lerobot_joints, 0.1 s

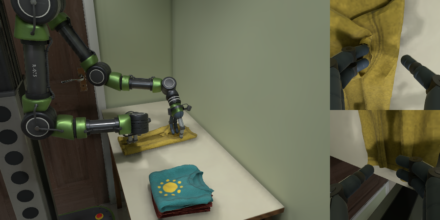R joints 3 -16 102 74 -95 84, 343 -49 71, -3 56 -82, 5 -82 -57, 33, tips 0 -26 146, 12 24 147, -12 25 147. L joints -20 24 61 46 -68 103, 582 -62 41, 2 -14 -99, 7 -99 14, 49, tips 0 33 146, 12 -32 147, -12 -32 147. Torso joints 706. Base. Camera 168 -1101 649, 29 87 -40, 94 -33 -2
{"right_j1.pos": 2.6, "right_j2.pos": -15.9, "right_j3.pos": 101.8, "right_j4.pos": 74.0, "right_j5.pos": -94.7, "right_j6.pos": 84.2, "right_grip.pos": 26, "right_thumb_x.pos": 0.0, "right_thumb_y.pos": -25.7, "right_thumb_z.pos": 145.7, "right_index_x.pos": 11.5, "right_index_y.pos": 24.4, "right_index_z.pos": 146.7, "right_middle_x.pos": -11.5, "right_middle_y.pos": 24.6, "right_middle_z.pos": 146.7, "left_j1.pos": -20.3, "left_j2.pos": 24.0, "left_j3.pos": 61.0, "left_j4.pos": 46.4, "left_j5.pos": -68.4, "left_j6.pos": 102.6, "left_grip.pos": 38, "left_thumb_x.pos": 0.0, "left_thumb_y.pos": 33.4, "left_thumb_z.pos": 145.8, "left_index_x.pos": 11.5, "left_index_y.pos": -32.2, "left_index_z.pos": 146.9, "left_middle_x.pos": -11.5, "left_middle_y.pos": -32.2, "left_middle_z.pos": 146.8, "t1.pos": 706.5, "forward.pos": 0.0, "left.pos": 0.0, "turn_left.pos": 0.0}

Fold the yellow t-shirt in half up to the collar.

{"right_j1.pos": 4.4, "right_j2.pos": -15.3, "right_j3.pos": 104.9, "right_j4.pos": 71.1, "right_j5.pos": -97.2, "right_j6.pos": 86.7, "right_grip.pos": 26, "right_thumb_x.pos": 0.0, "right_thumb_y.pos": -26.0, "right_thumb_z.pos": 145.7, "right_index_x.pos": 11.5, "right_index_y.pos": 23.9, "right_index_z.pos": 146.6, "right_middle_x.pos": -11.5, "right_middle_y.pos": 25.0, "right_middle_z.pos": 146.7, "left_j1.pos": -21.4, "left_j2.pos": 25.3, "left_j3.pos": 58.3, "left_j4.pos": 48.2, "left_j5.pos": -66.7, "left_j6.pos": 102.1, "left_grip.pos": 39, "left_thumb_x.pos": 0.0, "left_thumb_y.pos": 33.9, "left_thumb_z.pos": 145.9, "left_index_x.pos": 11.5, "left_index_y.pos": -32.7, "left_index_z.pos": 146.9, "left_middle_x.pos": -11.5, "left_middle_y.pos": -32.7, "left_middle_z.pos": 146.8, "t1.pos": 706.5, "forward.pos": 0.0, "left.pos": 0.0, "turn_left.pos": 0.0}
